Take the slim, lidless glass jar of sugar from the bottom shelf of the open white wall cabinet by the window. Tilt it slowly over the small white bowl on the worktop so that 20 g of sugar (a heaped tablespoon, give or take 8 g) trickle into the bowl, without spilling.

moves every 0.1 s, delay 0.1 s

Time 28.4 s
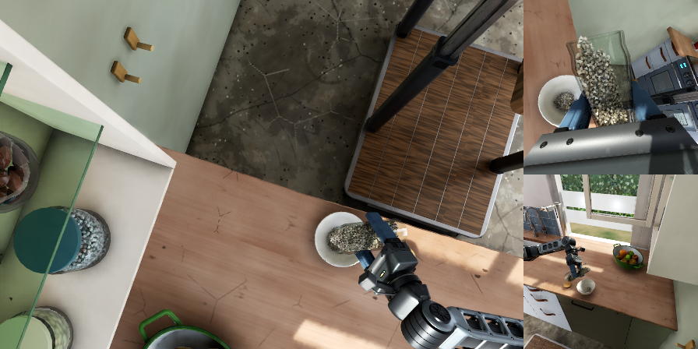C584 R546759253464558573536437569063e653755200

R446463504498494519500
R446463503497494519500
R446463503497494518500
R447463504497494517500
R448462503496495517500
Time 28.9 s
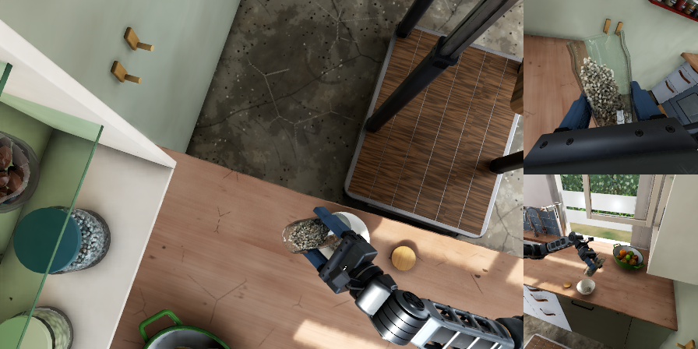C584 R516740255439545565548455575063e634752199

R448461503496495517500
R449461504496494517500
R449460504496494516500
R449460504495494516500
R449459504495494516500
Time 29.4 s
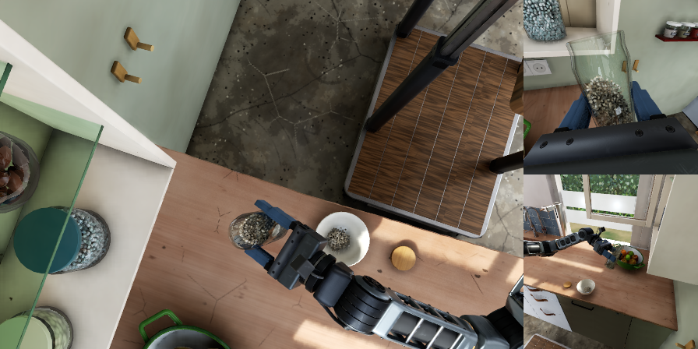C584 R488720257422528556551477583063e614744200

R450459504495494516500
R450460505495494515500
R450464506495494512500
R449468508496494509500
R451479511498495505500
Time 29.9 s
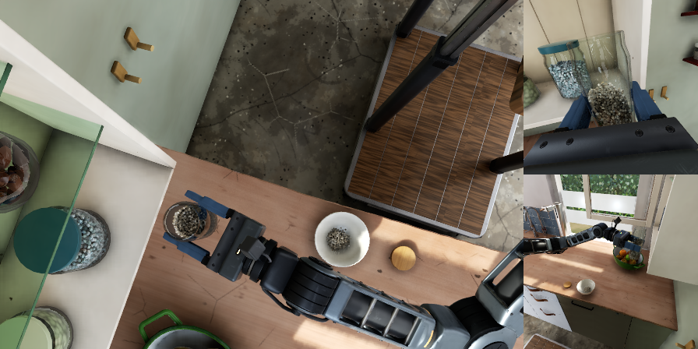C584 R458699260411511545545499589063e589731208

R455491515
R459497518500498501500
R462499519
R468501517
R475504513
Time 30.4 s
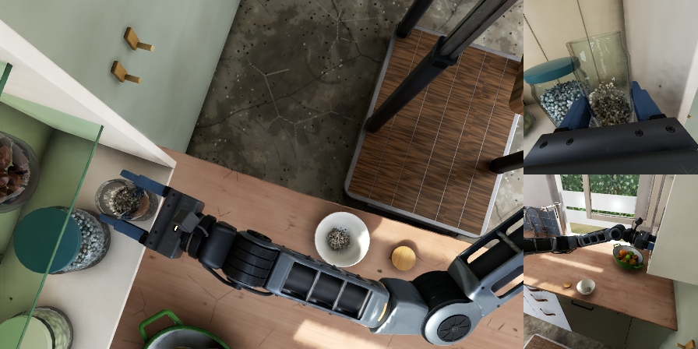C584 R438697267410509542543500591063e575724218

R484506509
R492508506
R497504503
hold
R501499501
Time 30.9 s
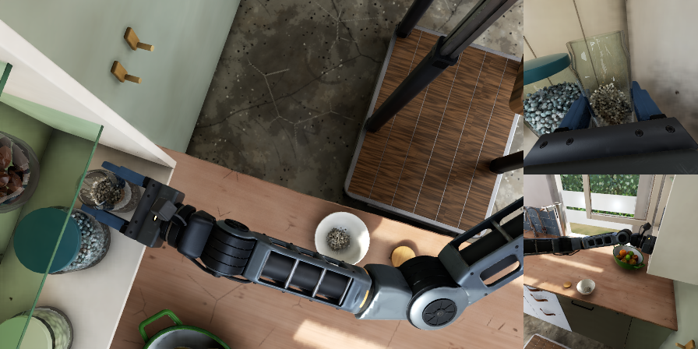C584 R431701270410509542542500591063e569722225

hold
R501499501500500499510
R501499501500500500504
hold
hold
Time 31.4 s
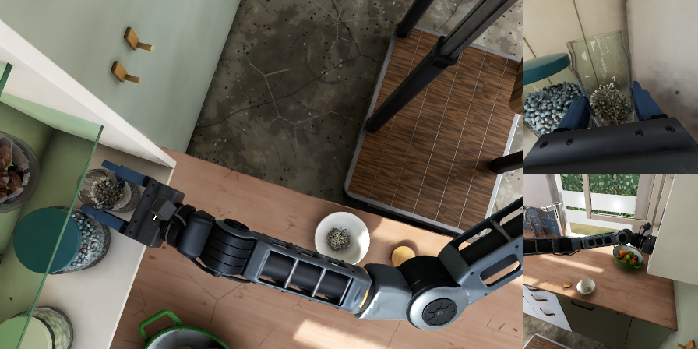C584 R431701270410509542542500591069e569722225

R502498501
hold
hold
R507498499
R516497495
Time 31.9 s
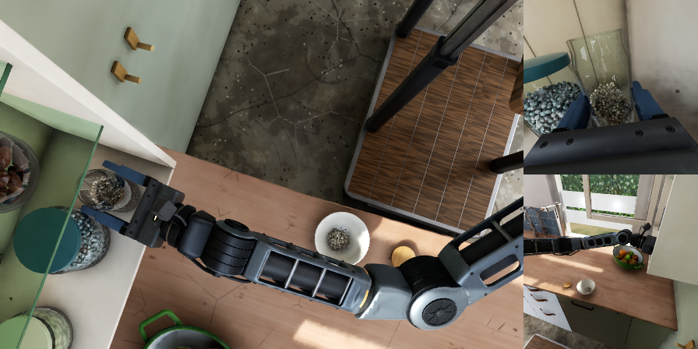C584 R431701270410509542542500591067e569722225

R525496490500501500500
R531495487
R536495486
R538494485
R537493485
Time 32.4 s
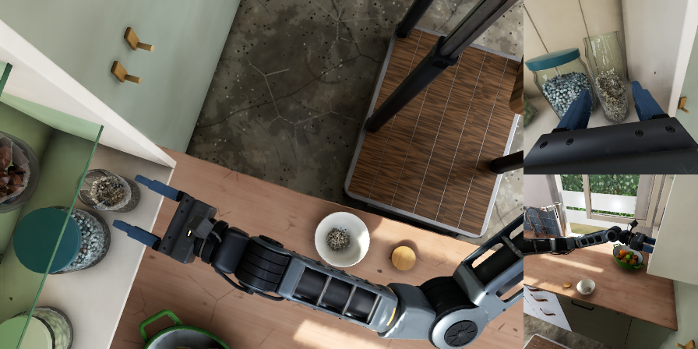C584 R446700263410509542543500590067e579728216

R536493485
R532493487
R526494490
R516495494
R507497498
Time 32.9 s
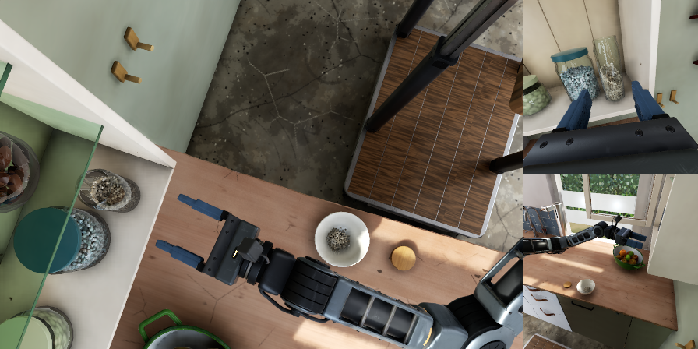C584 R463698256410509542543500590067e593733206

R502498501
hold
hold
hold
hold
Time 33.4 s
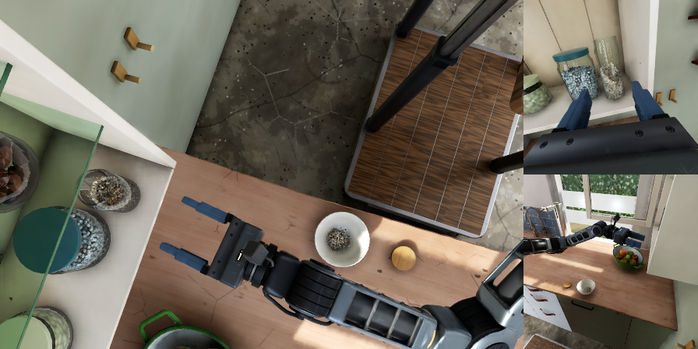C584 R463698255410509543543500590067e593733206

hold
hold
hold
hold
hold
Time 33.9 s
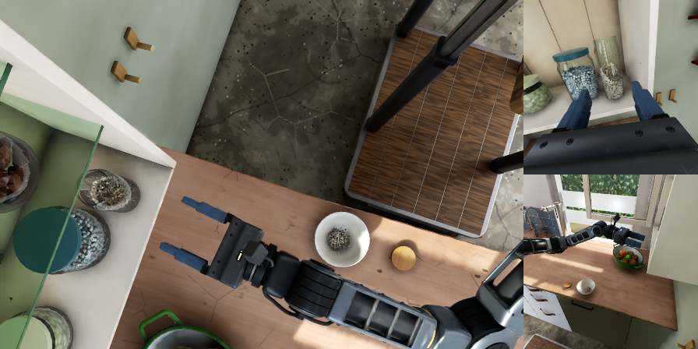C584 R463698255410509543543500590067e593733206

done
